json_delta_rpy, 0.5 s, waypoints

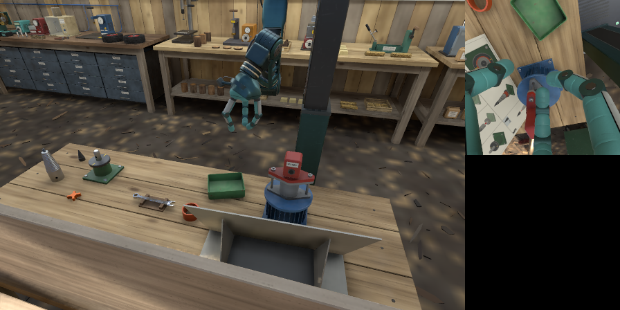R 103 355 310, 0 0 -100, -74 -68 0, 34, tips 0 -47 153, 12 7 153, -12 7 153. Base. Camera -61 1077 692, 23 -80 -56, -96 -27 -1

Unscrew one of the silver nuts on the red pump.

{"arm": {"position": {"x": 0.4, "y": 0.1, "z": -0.1}, "thumb": {"thumb_x": 0.0, "thumb_y": 0.2, "thumb_z": 0.0}, "index": {"index_x": -0.2, "index_y": 0.3, "index_z": 0.1}, "middle": {"middle_x": 0.2, "middle_y": 0.3, "middle_z": 0.1}}, "base": {"forward": -126.1, "left": 2.6, "turn_left": -2.3}}
